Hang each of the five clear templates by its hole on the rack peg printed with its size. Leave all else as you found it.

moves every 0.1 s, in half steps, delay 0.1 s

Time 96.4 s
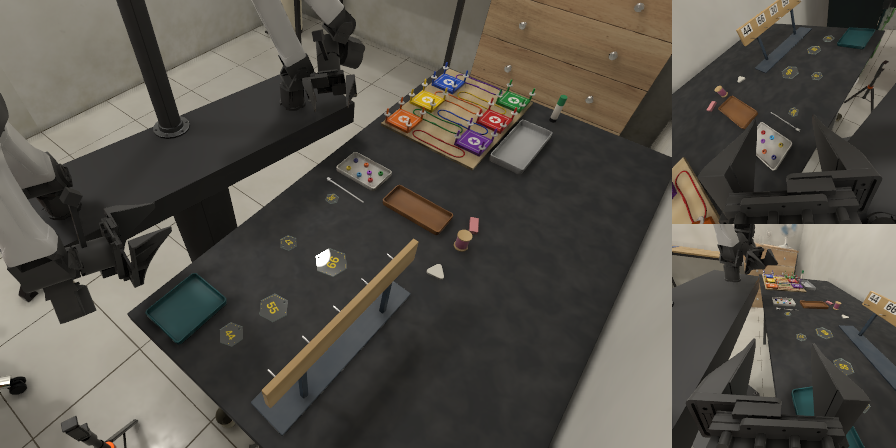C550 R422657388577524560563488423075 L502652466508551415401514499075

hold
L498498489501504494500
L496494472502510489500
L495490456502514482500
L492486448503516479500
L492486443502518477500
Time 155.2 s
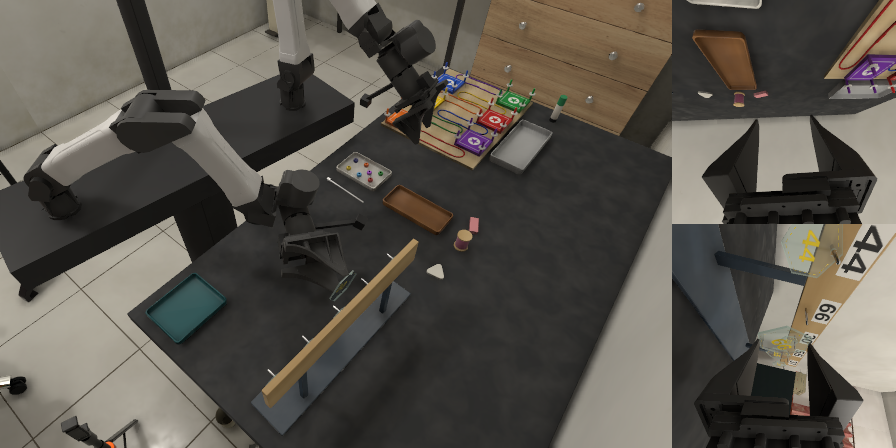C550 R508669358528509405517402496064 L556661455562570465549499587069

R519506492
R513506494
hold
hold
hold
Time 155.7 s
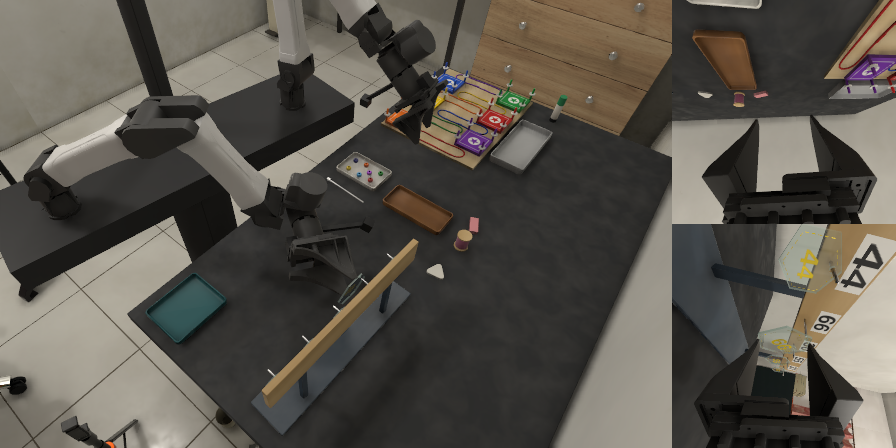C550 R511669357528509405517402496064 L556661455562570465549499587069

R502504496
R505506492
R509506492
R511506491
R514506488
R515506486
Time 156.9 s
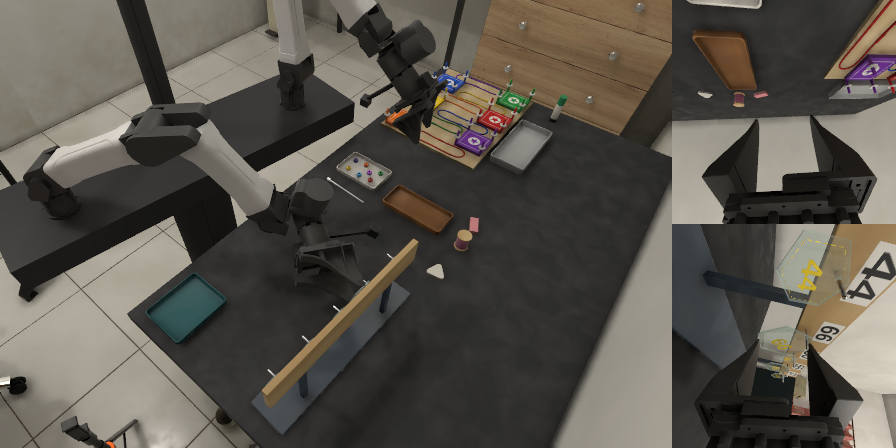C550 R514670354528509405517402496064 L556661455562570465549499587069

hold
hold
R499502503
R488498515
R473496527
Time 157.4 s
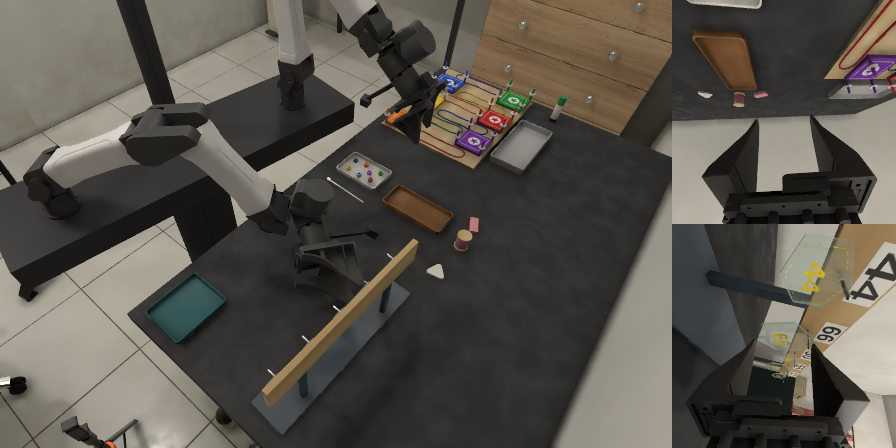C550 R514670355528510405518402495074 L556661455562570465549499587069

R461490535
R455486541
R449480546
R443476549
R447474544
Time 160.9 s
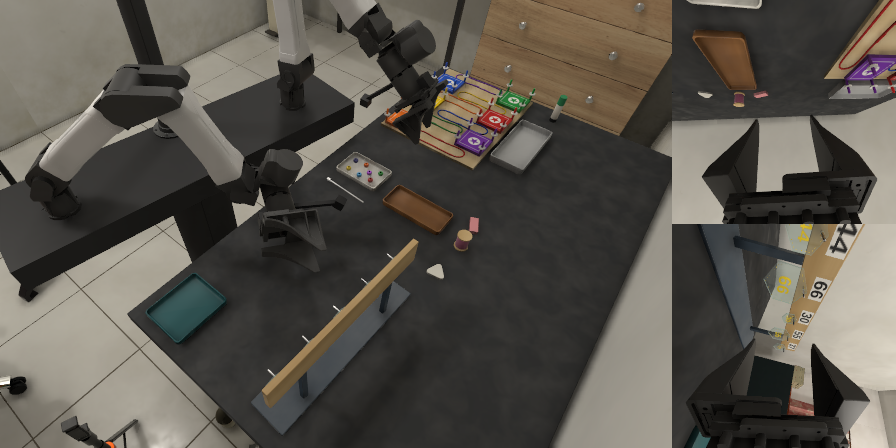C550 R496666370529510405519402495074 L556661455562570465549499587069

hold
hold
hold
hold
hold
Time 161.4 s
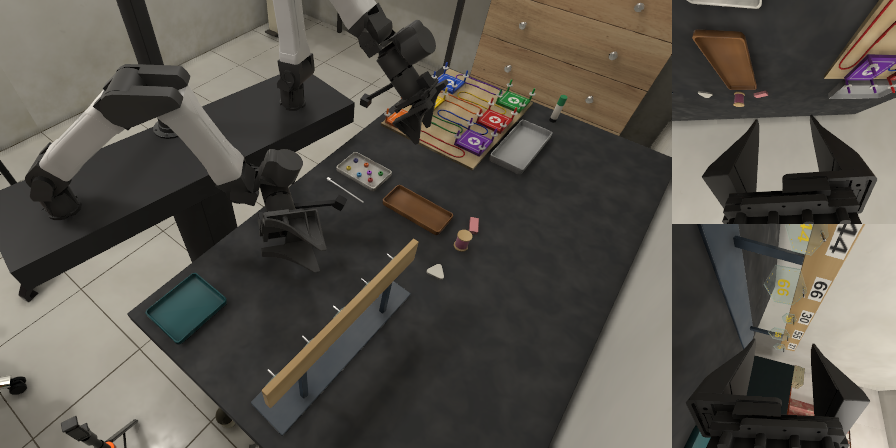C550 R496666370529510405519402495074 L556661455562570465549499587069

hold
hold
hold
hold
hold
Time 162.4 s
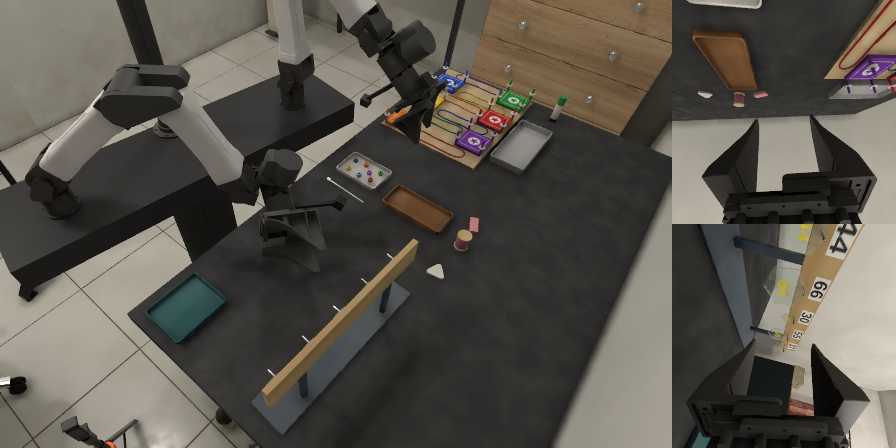C550 R496666370529510405519402495074 L556661455562570465549499587069

hold
hold
hold
hold
hold
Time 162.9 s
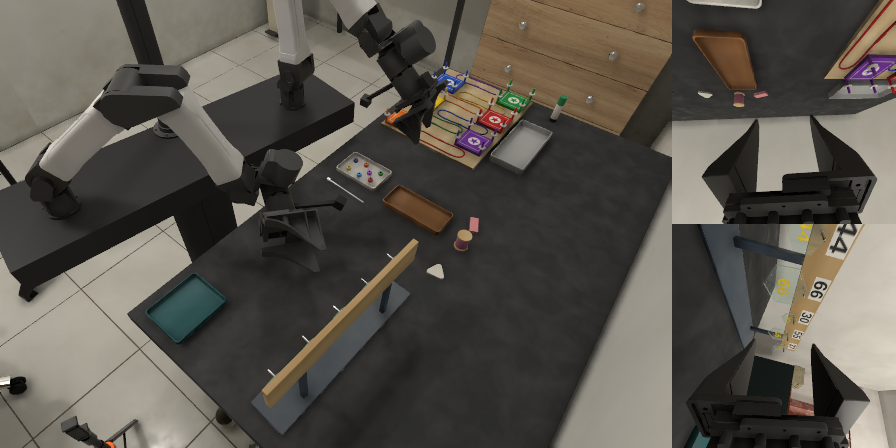C550 R496666370529510405519402495074 L556661455562570465549499587069

hold
hold
hold
hold
hold
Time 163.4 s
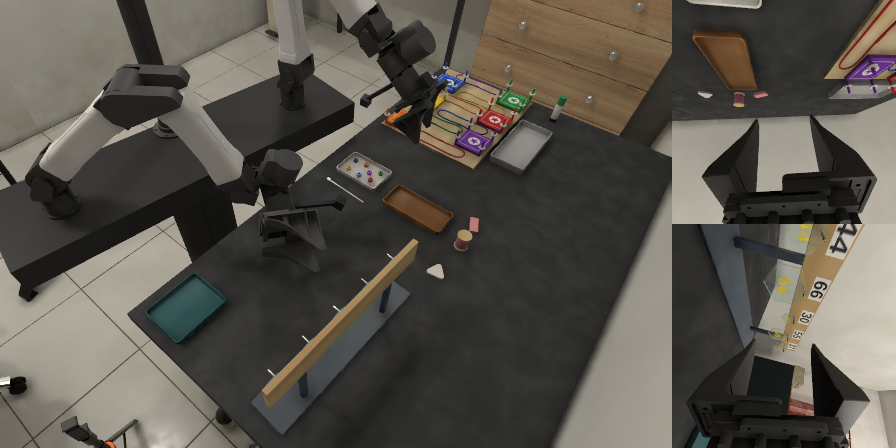C550 R496666370529510405519402495074 L556661455562570465549499587069

hold
hold
hold
hold
hold
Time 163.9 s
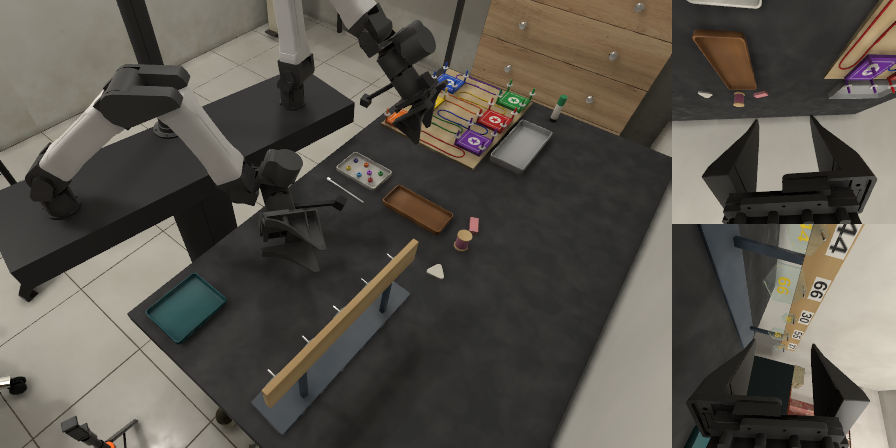C550 R496666370529510405519402495074 L556661455562570465549499587069

hold
hold
hold
hold
hold
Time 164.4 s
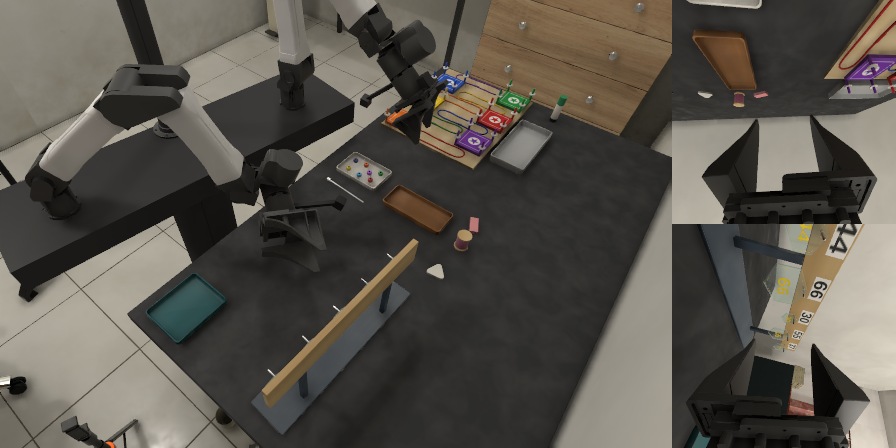C550 R496666370529510405519402495074 L556661455562570465549499587069

done
